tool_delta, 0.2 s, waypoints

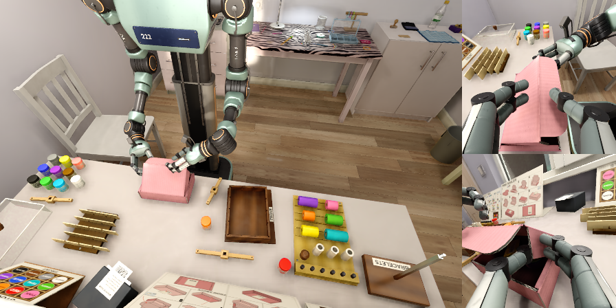R -345 733 567, 40 15 -91, -91 23 -36, 2, tips 0 -8 147, 12 9 147, -12 14 148. L -218 668 559, -85 53 5, 15 14 98, 30, tips 0 24 145, 12 -23 147, -12 -23 147. Base. Camera 817, 1 74 67, 100 -1 0

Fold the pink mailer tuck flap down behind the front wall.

R497500501501499500498t500506497i500497498m500491497 L503500506498499501501t500500501i500500500m500500500 B500500500
